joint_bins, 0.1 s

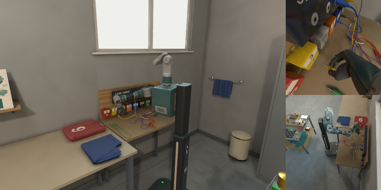R joints 77 11 -92 68 -123 98 -10, 642 -32 873, 38 16 -91, -23 -94 -26, 9, tips 16 33 125, 24 57 126, 6 58 125, -10 43 56, -22 42 50. Torso joints 706. Base. Camera -601 1145 1556, 59 -76 -26, -79 -61 0

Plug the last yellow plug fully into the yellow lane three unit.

129 127 129 123 131 128 123 0 128 128 128 128 128 128 128 128 128 128 128 128 128 128 128 128 128 128 128
